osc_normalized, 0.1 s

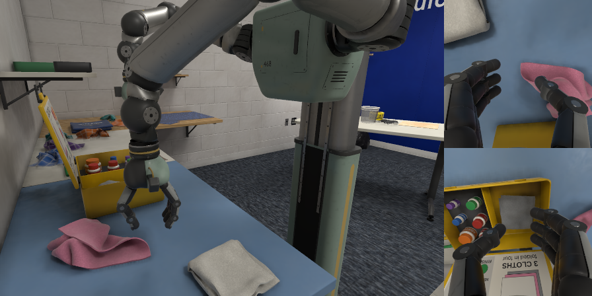R 502 -276 246, 0 1 -100, -1 100 1, 36, tips 0 -28 145, 23 26 147, 0 26 147, -23 26 147. L 561 79 106, -1 1 -100, 98 -17 -1, 51, tips 0 35 145, 23 -34 147, 0 -33 147, -23 -34 147. Base. Camera 676 580 412, -49 -83 -28, -86 51 1

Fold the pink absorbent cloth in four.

[0.000, 0.000, 0.000, 0.000, 0.000, 0.000, 0.42, 0.000, 0.000, 0.000, 0.000, 0.000, 0.000, 0.000, 0.000, 0.000, 0.000, 0.000, 0.000, 0.003, -0.002, -0.012, -0.004, -0.004, -0.014, 0.19, 0.000, 0.000, 0.000, 0.000, 0.000, 0.000, 0.000, 0.000, 0.000, 0.000, 0.000, 0.000, 0.000, 0.000, 0.000]
